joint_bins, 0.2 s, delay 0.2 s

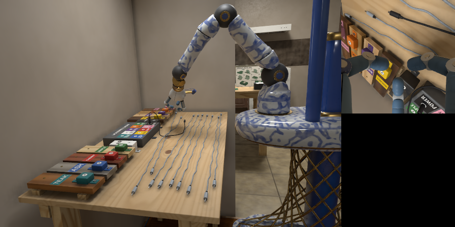R joints -14 33 -18 111 -49 31 -41, 551 -137 115, 24 -53 -81, 19 85 -50, 30, tips 0 -23 133, 20 11 132, -20 12 133. Torso joints 580. Base. Camera 244 1155 395, 25 -94 -23, -97 -24 -6

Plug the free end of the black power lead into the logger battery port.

143 138 132 123 131 129 110 54 128 128 128 128 128 128 128 128 128 128 128 128 128
